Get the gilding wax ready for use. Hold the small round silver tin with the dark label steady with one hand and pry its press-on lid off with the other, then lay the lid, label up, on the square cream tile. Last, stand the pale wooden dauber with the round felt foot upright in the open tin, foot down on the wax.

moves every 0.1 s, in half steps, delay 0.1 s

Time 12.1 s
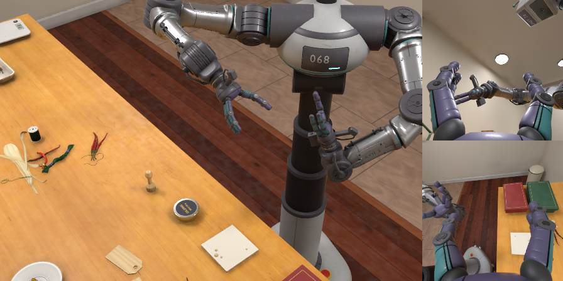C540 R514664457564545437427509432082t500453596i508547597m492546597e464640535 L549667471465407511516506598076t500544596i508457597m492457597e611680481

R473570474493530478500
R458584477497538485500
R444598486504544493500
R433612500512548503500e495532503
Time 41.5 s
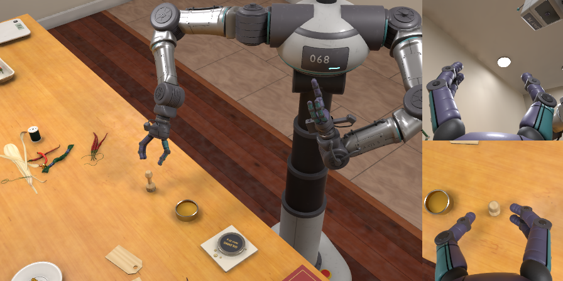C540 R451725496469577443412499547041t500473596i508526597m492526596e463664569 L548659473466406507516501599069t500541596i508460597m492460597e612677480

R494524489t500505500i500495500m500495500
R493532486
R491532486t500505500i500495500m500495500
R492526488t500505500i500495500m500495500
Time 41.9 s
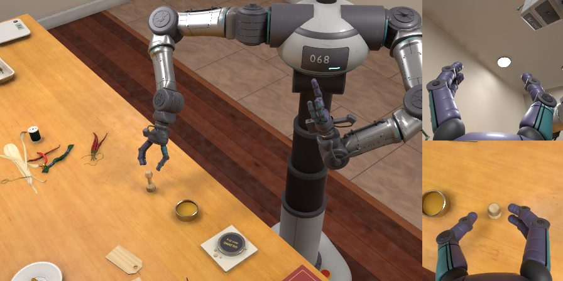C540 R450729494469577443412499547035t500477596i508522597m492523596e462665564 L548659472466406507516501599069t500541596i508460597m492460597e612677480

R496518491t500505500i500495500m500495500
Rt500505500i500495500m500496500
Rt500505500i500495500m500496500
Rt500505500i500495500m500496500
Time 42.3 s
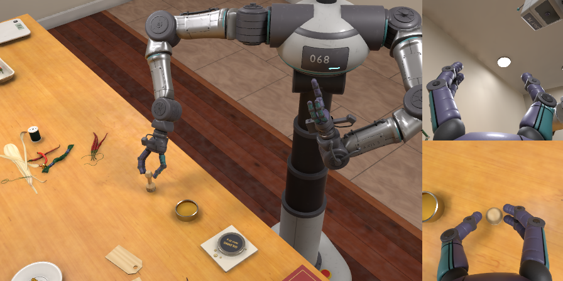C540 R449733492469577443412499547024t500482596i508517597m492517596e461664558 L548659472466406507516501599069t500541596i508460597m492460597e612677480

R500500500t500505500i500495500m500496500
Rt500505500i500495500m500496500
Rt500499500i500495500m500501500
Rt500502499i500498499m500498499
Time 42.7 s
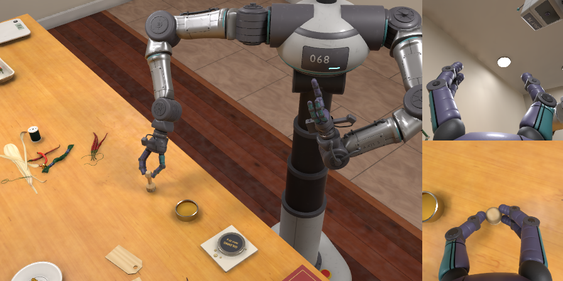C540 R449733492469577443412500547015t500487596i508512597m492514597e461664558 L548659472466406507516501599069t500541596i508460597m492460597e612677480

Rt500508497i500495498m500494498
Rt500512495i500494497m500492497
Rt500509497i500495498m500494499
Rt500510496i500494497m500493498
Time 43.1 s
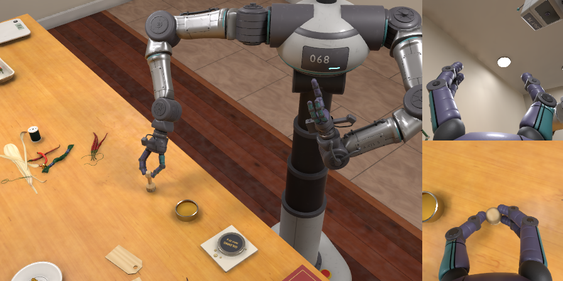C540 R449733492469577443412500547013t500488596i508511597m492514596e461664558 L548659472466406507516501599069t500541596i508460597m492460597e612677480

Ri500493498
R500498500m500492497
R500492500
R502484500t500510496i500493497m500491497
